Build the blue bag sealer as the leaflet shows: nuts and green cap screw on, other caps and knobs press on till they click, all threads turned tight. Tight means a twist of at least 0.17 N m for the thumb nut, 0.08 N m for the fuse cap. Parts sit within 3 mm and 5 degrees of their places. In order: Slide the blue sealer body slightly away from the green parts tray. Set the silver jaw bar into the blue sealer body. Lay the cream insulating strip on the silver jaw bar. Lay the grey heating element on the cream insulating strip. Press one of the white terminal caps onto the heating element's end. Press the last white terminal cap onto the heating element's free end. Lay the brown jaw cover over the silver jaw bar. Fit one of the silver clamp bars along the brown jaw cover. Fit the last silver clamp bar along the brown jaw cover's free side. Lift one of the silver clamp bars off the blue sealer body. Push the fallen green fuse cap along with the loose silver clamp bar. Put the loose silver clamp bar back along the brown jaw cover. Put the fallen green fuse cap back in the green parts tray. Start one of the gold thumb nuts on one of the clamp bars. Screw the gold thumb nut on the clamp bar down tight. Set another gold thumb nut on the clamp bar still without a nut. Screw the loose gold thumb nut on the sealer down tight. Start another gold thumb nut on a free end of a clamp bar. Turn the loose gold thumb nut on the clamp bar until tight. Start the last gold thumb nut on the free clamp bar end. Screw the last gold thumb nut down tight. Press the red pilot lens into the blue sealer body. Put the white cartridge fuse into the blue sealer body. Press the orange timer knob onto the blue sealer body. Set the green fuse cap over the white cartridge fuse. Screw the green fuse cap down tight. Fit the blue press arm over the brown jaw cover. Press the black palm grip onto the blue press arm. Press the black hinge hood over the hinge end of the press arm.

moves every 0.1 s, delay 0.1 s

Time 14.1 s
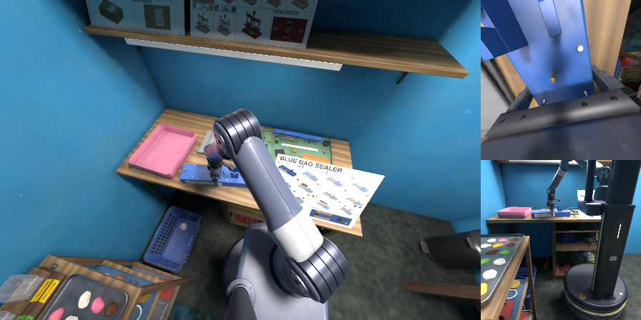C556 R471700358499600500491500400110e498571319 E514556

R501479498
R501464499
R502453499
R510448503
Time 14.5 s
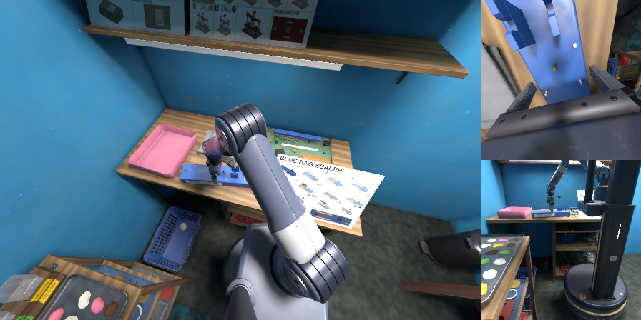C556 R472686357499600500491500400110e502561314 E514556

R524448509
R539461516
R553483521500500501500
R560500525
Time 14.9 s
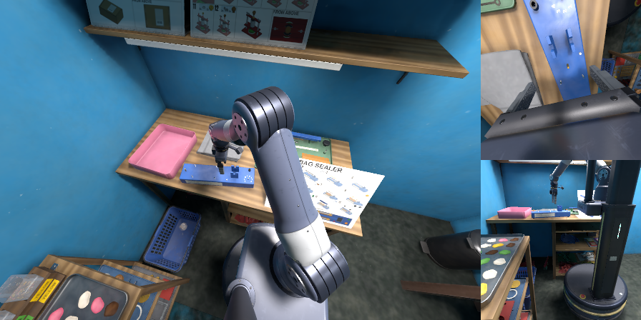C556 R487670364499600500491500400110e514551312 E514556

R562507526
R562509526
R561510526
R562510525501500500500
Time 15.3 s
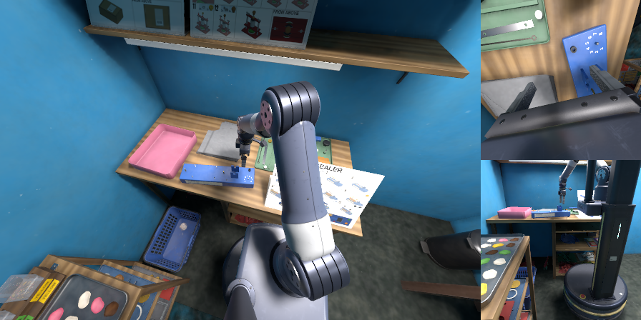C556 R513674375498600499491499400110e528553319 E514556

R563509522501501501500
R563508519
R565509514
R566510507
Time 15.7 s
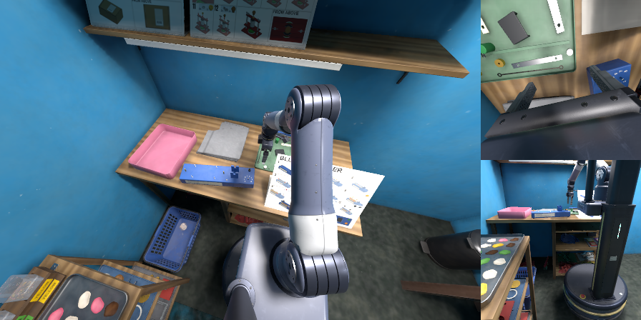C556 R540678383497600500490500401110e543558325 E514556

R567510499500500500500
R564509492
R560509485
R555508482501500500500
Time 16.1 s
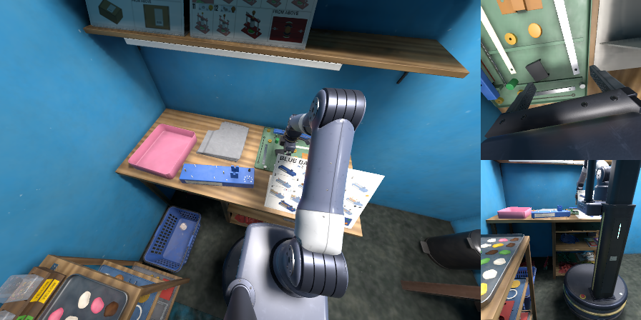C556 R567683381496600500490499401110e559561326 E514556

R548507482
R540507484500501500500
R532507487
R524508490500500500500
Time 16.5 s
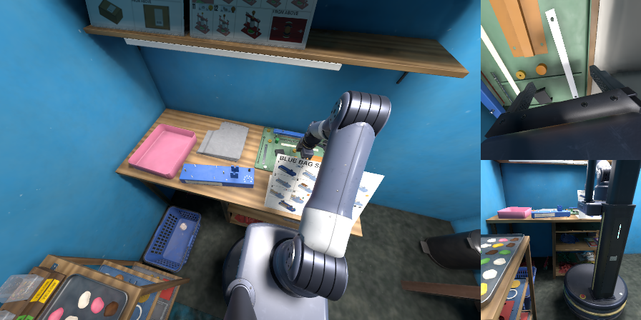C556 R585686374495600500489500401110e569562324 E514556

R515509493
R507506497
R502502499
R500500499
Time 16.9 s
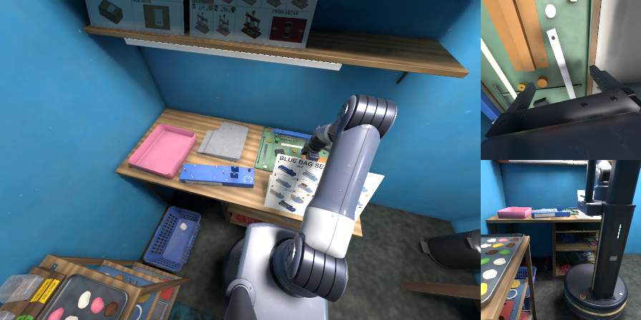C556 R589689373495600500490500401110e572564324 E514556

hold
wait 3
R499499498
hold
hold
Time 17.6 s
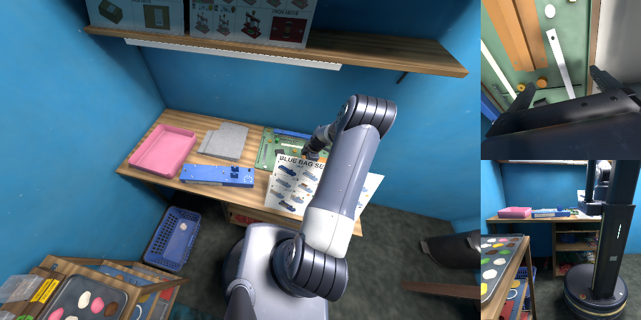C556 R589689372495600500490500401110e572564324 E514556

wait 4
R499504499500500500460
R499509498500500500460
R499510497500499500460
R499510497500499500460
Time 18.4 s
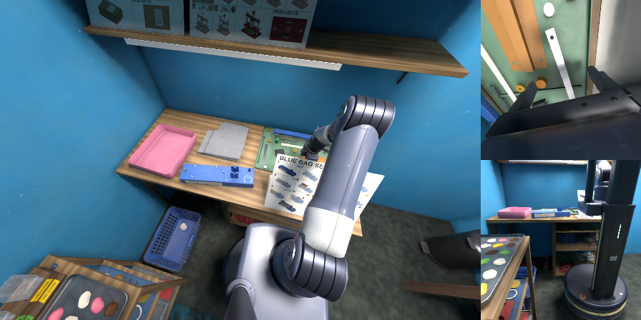C556 R589691372495600500490500401100e572565325 E514556

R499510497500499500460
R499510498501499500460
R499510498501500500460
R499510498500500500500
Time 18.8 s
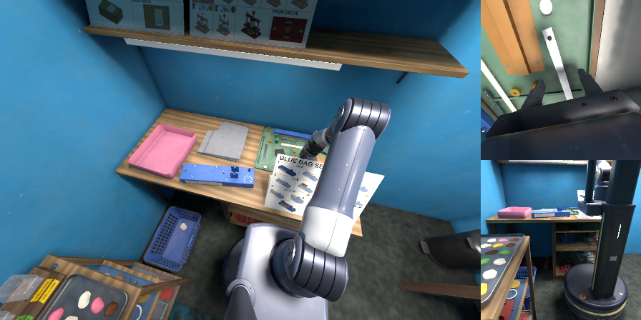C556 R588697371495600500491500400059e573569327 E514556

R500510499
R500510499
R500509499
R499508499
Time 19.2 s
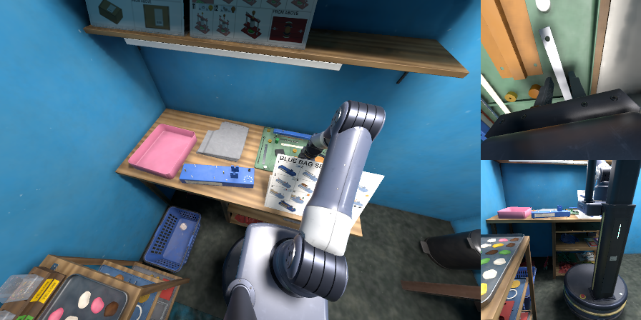C556 R588701371495600500491500400033e574572328 E514556

hold
R500501499
hold
hold
R500499499500500500468
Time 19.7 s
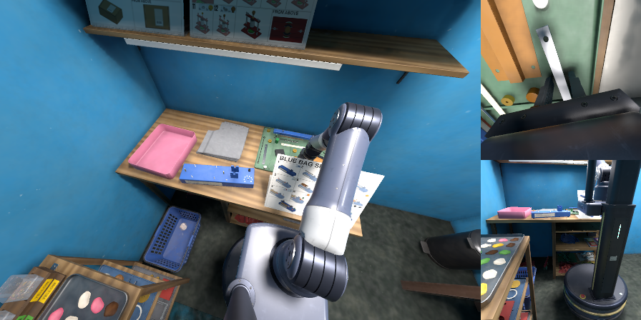C556 R588703371495600500491500400033e574573329 E514556

hold
hold
hold
hold
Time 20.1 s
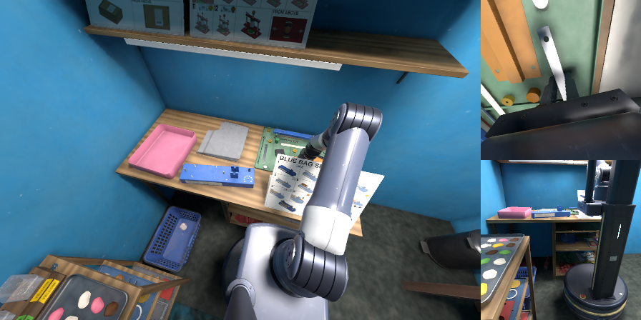C556 R588703371495600500491500400018e574573329 E514556

hold
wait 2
R492489503
R481480507
R465479514
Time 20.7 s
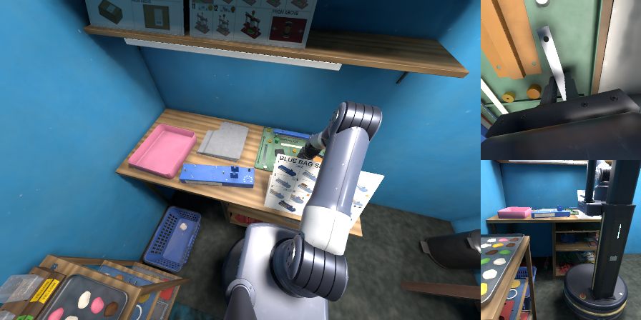C556 R584699373495600500491500400017e571570328 E514556

R451482519
R441483522500500499500
R436481521
R434481514
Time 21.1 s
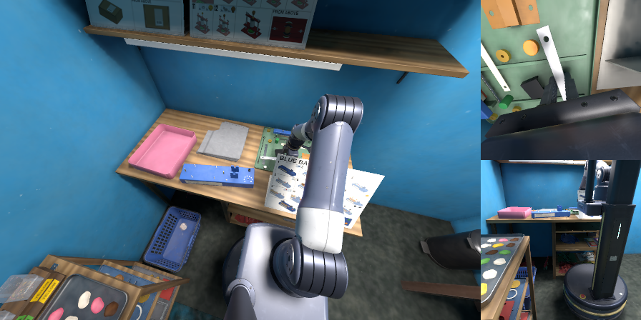C556 R561692382497600500491500400017e555567330 E514556

R432481507
R431480498
R433481491500499500500
R434481484
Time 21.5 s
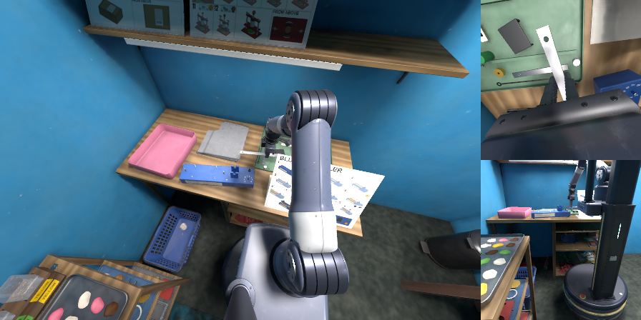C556 R531684383498600500492500400017e538561327 E514556

R434481479500500500500
R435481476
R437482475500500500500
R436482474
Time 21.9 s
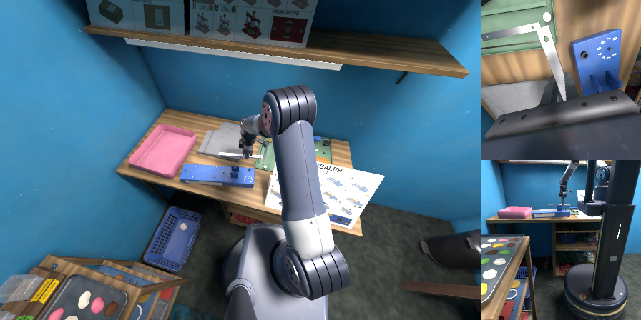C556 R503676373499600500491500400017e522555319 E514556

R436482475
R438482476500500500500
R440484476
R446493478499500500500
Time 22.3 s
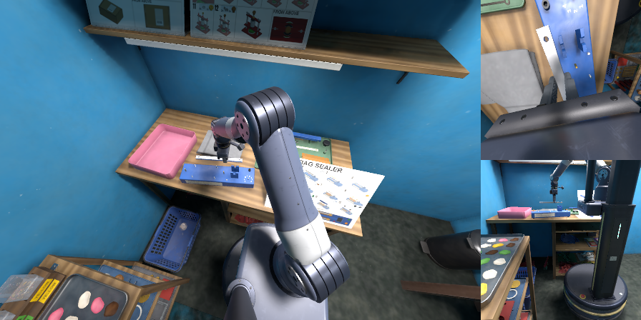C556 R476669363500600501491501400017e509553310 E514556

R454503482
R469516488
R483524493
R494524497
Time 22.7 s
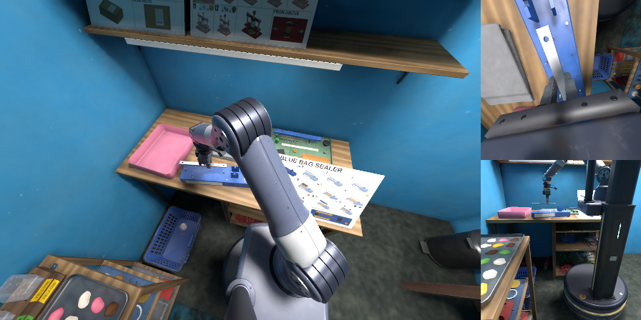C556 R461675358500600500491500400017e500558310 E514556

R499517499
R501508500
hold
hold
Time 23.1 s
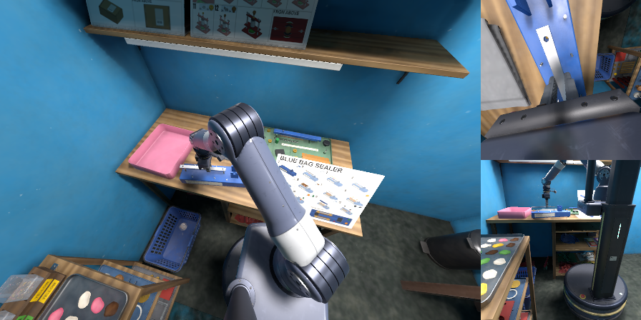C556 R461680358500600500491500400017e498561311 E514556

hold
hold
hold
R502499499
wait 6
R501502500
R502506500
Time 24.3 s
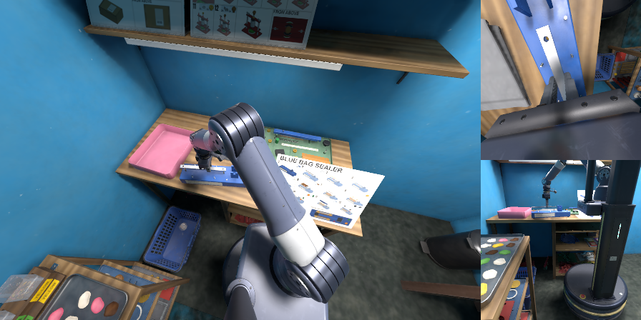C556 R461680358500600500492500400017e498561312 E514556

R502507500
R501505499
R501503499
R501503499
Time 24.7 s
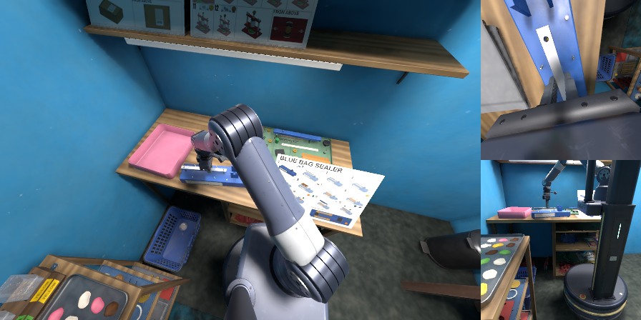C556 R461683358500600500491500400017e498563312 E514556

R501503500
R500503500
R500502499
hold
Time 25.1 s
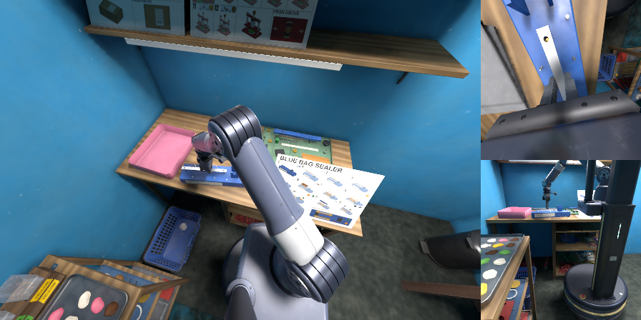C556 R461685358500600500491500400017e497564313 E514556

R501499499
hold
R501500499
R501505499
R501510499
